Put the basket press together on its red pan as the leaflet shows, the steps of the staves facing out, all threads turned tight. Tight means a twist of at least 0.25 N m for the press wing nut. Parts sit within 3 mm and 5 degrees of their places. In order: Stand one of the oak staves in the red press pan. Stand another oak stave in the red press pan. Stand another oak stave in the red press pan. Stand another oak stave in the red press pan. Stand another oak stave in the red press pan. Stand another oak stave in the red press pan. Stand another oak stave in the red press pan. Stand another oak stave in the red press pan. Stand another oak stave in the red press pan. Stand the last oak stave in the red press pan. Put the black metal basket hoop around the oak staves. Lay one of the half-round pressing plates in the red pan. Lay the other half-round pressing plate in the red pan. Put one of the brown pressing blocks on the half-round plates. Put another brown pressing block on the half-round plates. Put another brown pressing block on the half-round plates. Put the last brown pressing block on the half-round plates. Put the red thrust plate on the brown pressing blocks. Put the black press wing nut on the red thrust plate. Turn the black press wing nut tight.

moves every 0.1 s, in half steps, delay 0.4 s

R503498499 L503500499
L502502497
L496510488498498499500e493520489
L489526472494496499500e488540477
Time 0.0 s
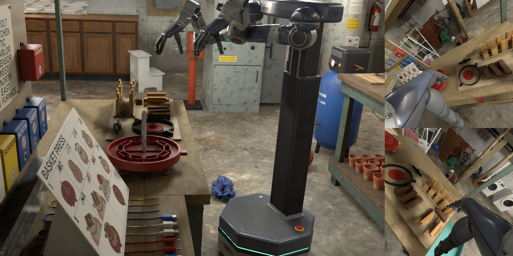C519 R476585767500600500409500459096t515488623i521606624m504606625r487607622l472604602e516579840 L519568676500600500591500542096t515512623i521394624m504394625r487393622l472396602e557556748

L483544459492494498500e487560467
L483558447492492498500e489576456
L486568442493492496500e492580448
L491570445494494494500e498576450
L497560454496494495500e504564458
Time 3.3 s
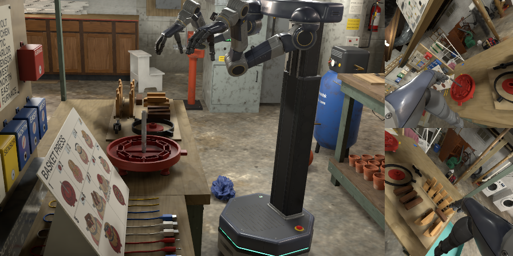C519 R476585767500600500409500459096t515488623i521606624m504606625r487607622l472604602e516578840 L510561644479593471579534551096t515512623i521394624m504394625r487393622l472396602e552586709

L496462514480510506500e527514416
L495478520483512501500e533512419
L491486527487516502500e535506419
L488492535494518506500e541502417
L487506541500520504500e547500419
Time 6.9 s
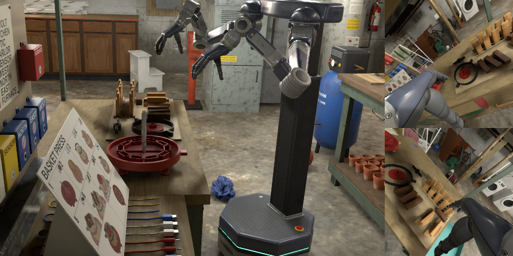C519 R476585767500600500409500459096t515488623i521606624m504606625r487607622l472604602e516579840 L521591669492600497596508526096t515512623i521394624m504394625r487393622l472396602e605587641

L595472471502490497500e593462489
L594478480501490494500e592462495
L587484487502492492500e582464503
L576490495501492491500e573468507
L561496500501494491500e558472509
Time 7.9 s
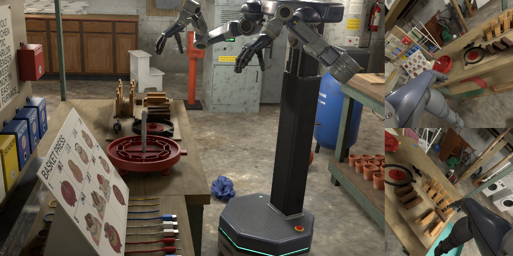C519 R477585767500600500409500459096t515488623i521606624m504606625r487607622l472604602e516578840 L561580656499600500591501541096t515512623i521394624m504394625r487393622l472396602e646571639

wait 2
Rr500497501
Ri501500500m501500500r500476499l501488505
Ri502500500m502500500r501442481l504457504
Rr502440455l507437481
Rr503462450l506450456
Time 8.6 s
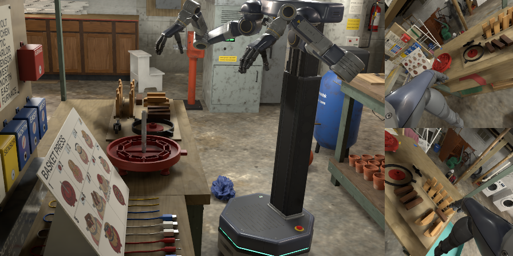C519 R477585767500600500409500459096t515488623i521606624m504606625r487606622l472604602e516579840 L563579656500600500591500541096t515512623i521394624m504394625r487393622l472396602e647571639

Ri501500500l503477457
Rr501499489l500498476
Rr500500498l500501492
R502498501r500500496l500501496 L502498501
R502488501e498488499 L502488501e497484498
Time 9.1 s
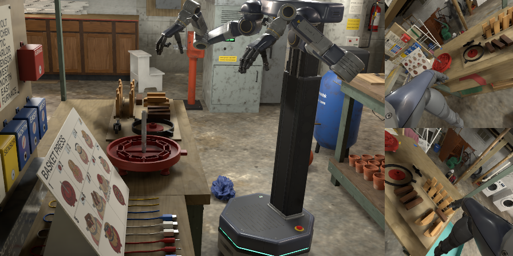C519 R477585767500600500409500459096t515488623i523606624m506606625r490540572l479537569e516579840 L563579656500600500591500541096t515512623i521394624m504394625r487393622l472396602e647571639

R502472501r500501497e498474499 L502472501e497470498
R502458501r500500499e498462499 L503458502e495458497
R503454502r500500499e497458498 L503454502e495456497
R503458502e497462498 L502458501e495460497
R502464501e499466497 L502464501e495464497
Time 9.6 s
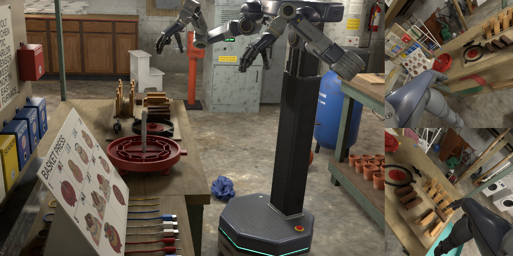C519 R477582766500600500409500459096t515488623i524605624m506606625r490540567l478539560e516576840 L563576656500600500591500541096t515512623i521394624m504394625r487393622l472396602e647568639

R502468501e501470498 L502468501e497468501
R502464501e501466498 L502466501e497464501
R502462501e500462500 L503464502e498462499
R502466501e500466500 L503466502e498466499
R501470503e503470499 L502468501e496468500
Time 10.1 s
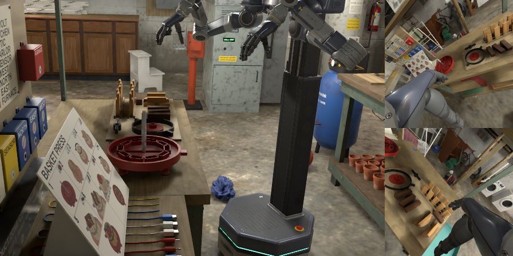C519 R477571767500600500409500459096t515488623i524605624m506606625r490540566l478539559e515565840 L563566656500600500591500541096t515512623i521394624m504394625r487393622l472396602e647557638

R502474501e504472500 L502472501e499470502
R502484501e506480501 Le502482504
hold
hold
hold
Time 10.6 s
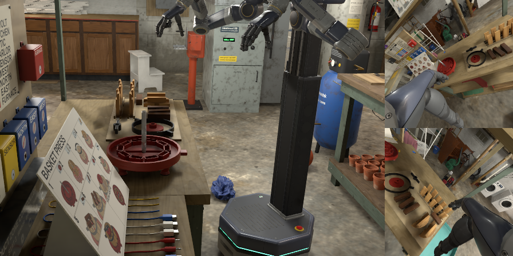C519 R477562766500600500409500458096t515488623i524605624m506606625r490540566l478539559e516556840 L563557656500600500591500541096t515512623i521394624m504394625r487393622l472396602e647548639

L502496501
hold
R503498502 B502503500
B507508500
B512514500
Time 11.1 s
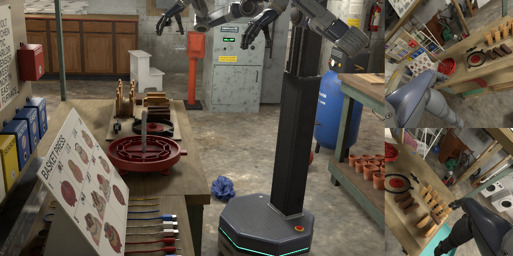C519 R476562766500600500409500459096t515488623i524605624m506606625r490540566l478539559e516555840 L563557656500600500591500541096t515512623i521394624m504394625r487393622l472396602e647548639

B518521501
B523528501
B528533501
B532538501
B536542501
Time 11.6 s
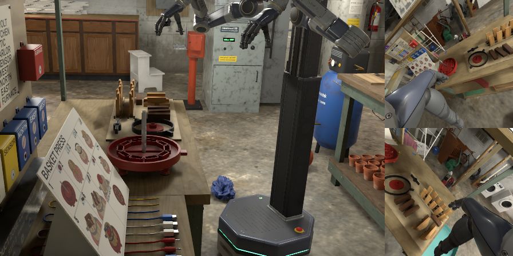C519 R475562760500600499409500458096t515488623i524605624m506606625r490540566l478539559e514555833 L561556650500600500591500541096t515512623i521394624m504394625r487393622l472396602e645548632

B539546501
B541549502
B543552502
B544553501
B545553501
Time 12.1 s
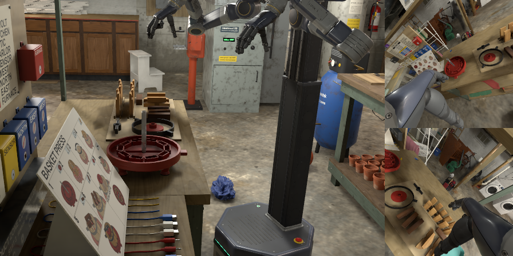C519 R467562732500600500409500458096t515488623i524605624m506606625r490540566l478539559e506555805 L554556622500600500591500542096t515512623i521394624m504394625r487393622l472396602e638548605

B545553502
B544552502
B542550501
B539547501
B536543501
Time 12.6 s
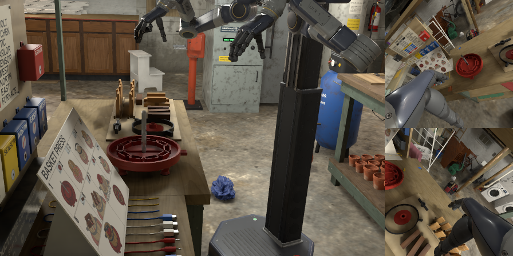C519 R457562694500600500409500458096t515488623i524605624m506606625r490540566l478539559e496555768 L545556585500600500591500542096t515512623i521394624m504394625r487393622l472396602e629548569

B533539501
B529534501
B524529501
B519523501
B514517501
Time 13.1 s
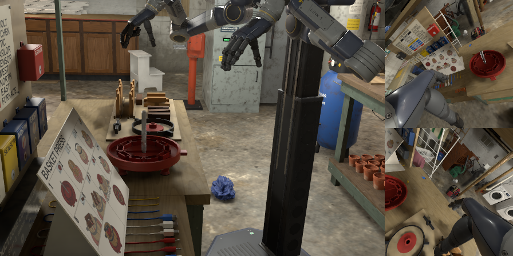C519 R449562662500600500410500457096t515488623i524605624m506606625r490540566l478539559e488555736 L537557553500600500590500543096t515512623i521394624m504394625r487393622l472396602e622548537

B509510500
hold
hold
hold
hold
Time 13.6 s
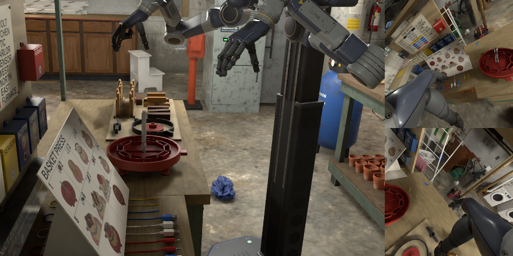C519 R445562647500600500410500457096t515488623i524605624m506606625r490540566l478539559e484555722 L534557538500600501590500543096t515512623i521394624m504394625r487393622l472396602e618548523

hold
R500502500t500501500i500499500m500499500
R499516525500504500500t500509501i500488501m500491500
R495532555500510500500t500512501i500485501m500488500
R493544577500514500500t500514501i500487500m500488500
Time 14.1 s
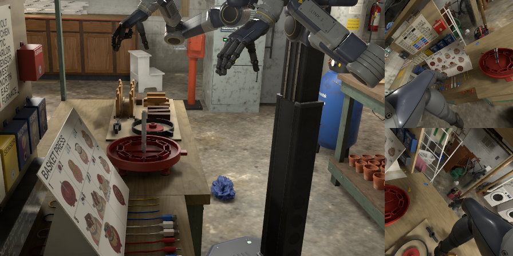C519 R445562648500600500410500457096t515488623i524605624m506606625r490540566l478539559e484555722 L534556539500600500590500543096t515512623i521394624m504394625r487393622l472396602e618548523

R491550588500514500500t500511500i500488500m500488500
R490554590500514500500t500511500i500488500m500488500e571544541
R487554588500516500500t500513500i500487500m500488500e572540536
R487554588500516500500t500513500i500488500m501488500e571540526
R489554587500516500500t500511500i500488500m501488500e570538519
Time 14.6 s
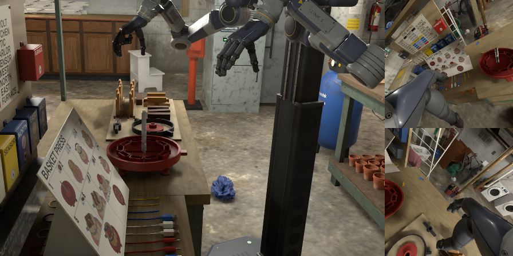C519 R443571662500600500406500465072t515503624i524588625m506592625r490540566l478539559e495565730 L534556539500600500590500543096t515512623i521394624m504394625r487393622l472396602e618548523

R489556587502514501500t500510500i500495500m500488500
R490560585502514501500t500509500i500495500m500495500
R491564581500514500500t500503500i500497500m500495500
R490570574500514500500t500504500m500496500
R492580563502512501500t500503499m500497499e552532487
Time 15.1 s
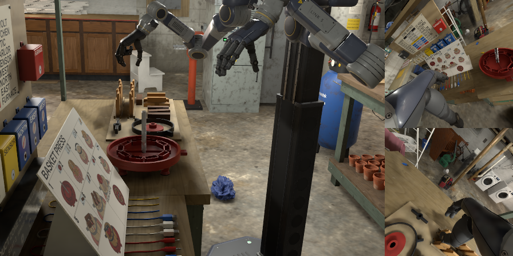C519 R439587686500600500402500479036t515520624i524569625m507572625r490540566l478539559e514575737 L534556539500600500590500543096t515512623i521394624m504394625r487393622l472396602e618548523

R494584552502508501500t501512497i499494499m500494498r500501498l501500498e547530484
R498574534502506501500t500503499i500498499m500498499r500501500l501500500e535528481
R501560517t500507499i500496499m500496499r500500498l500500499e525522482
R501534505t499495502i501503501m500502502r500500501l500500501
Rm500502501
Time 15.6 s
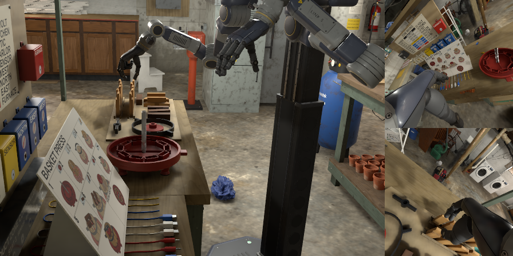C519 R436607705501600500400501490022t515529624i523566625m506566624r490540566l479539559e529585734 L534556539500600500590500543096t515512623i521394624m504394625r487393622l472396602e618548523

Rm500503501r500500501
Ri500501500
hold
hold
R503498502
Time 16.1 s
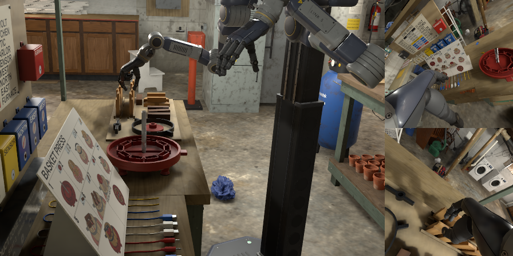C519 R435616707500600501400500492023t515528625i524566626m506566625r490540566l479539559e532588732 L534556539500600500590500543096t515512623i521394624m504394625r487393622l472396602e618548523

hold
hold
R502498501
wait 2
R501514503497500501500t500506500i500495500m500495500
R500528504497498501500
R501530503t500506500i500495500m500495500
R502526501t500506500i500494500m500495500
R502516501t500505500i500495500m500495500
Rt500505500i500494500m500495500
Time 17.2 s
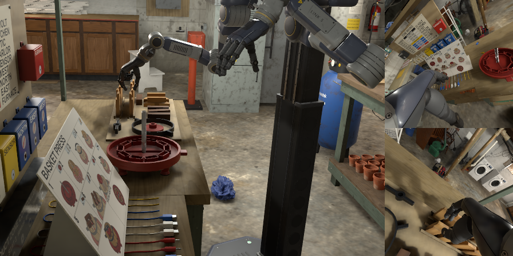C519 R435618707500600500400500491019t515530625i524564626m506564625r490540566l479539559e533589731 L534556539500600500590500543096t515512623i521394624m504394625r487393622l472396602e618548523

Rt500502499i500498499m500499499
Rt501508497i499496498m500498498
Rt502514494i498494497m499495497r500500497l500500498
Rt502518494i498492498m499493497l501500497
Rt502516494i498492497m499492497r500500497
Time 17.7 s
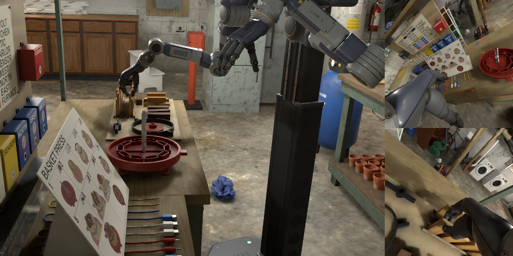C519 R435622708500600499400500491007t515535625i524557626m507558626r490540566l479539559e534590729 L534556539500600500590500543096t515512623i521394624m504394625r487393622l472396602e618548523

R503494499r500500497l501501497
R504472498
R507450492m500493497r500500497l500500498
R521448461499500502500r500500497l500500498e495496504
R535458427497500505500e505510489
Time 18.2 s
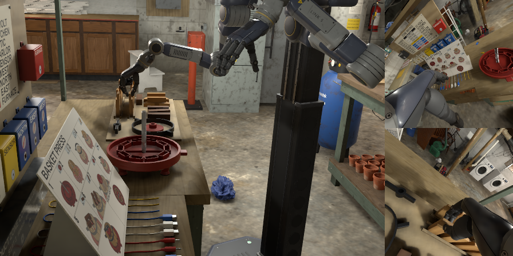C519 R435622708500600500400500491005t515537624i524557626m506558625r490540563l479539557e534590729 L533556539500600500590500543096t515512623i521394624m504394625r487393622l472396602e618548523

R543472409497500505500r500501497l500501498e510522471
R546482404497500505500e511526462
R546486401497500505500e510528460
R544488405496500507500r499501499l500501499e508528456
R544490405496500507500e506526455
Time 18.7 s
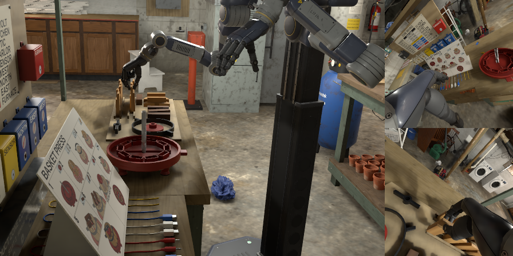C519 R440611697497600498400497491005t515537624i524557625m506558625r491540559l479540553e535591728 L533556539500600500590500543096t515512623i521394624m504394625r487393622l472396602e618548523

R544490405497500505500e501522456
R545488403497500505500r500501499e496518456
R546488404497500505500e496518453
R546490404497498505500e492518451
R544490405497498505500
